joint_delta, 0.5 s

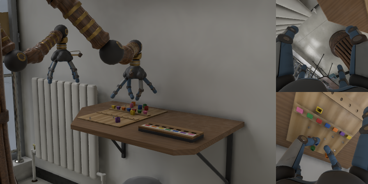R joints 56 40 -74 85 39 -96 -45, 684 -361 88, 0 1 -100, 45 89 0, 25, tips 0 -23 179, 146 0 157, 0 22 178, -146 0 157. L joints -68 29 66 107 -29 -116 81, 591 85 175, 0 0 -100, 0 -100 0, 195, tips 0 110 179, 110 0 179, 0 -110 179, -110 0 179. Torso joints 518. Camera -939 -1260 432, 87 47 -17, 48 -88 0

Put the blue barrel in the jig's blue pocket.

R438512558411489533636501t500500500i500500500m500501500r500500500 L499500500501500499500500
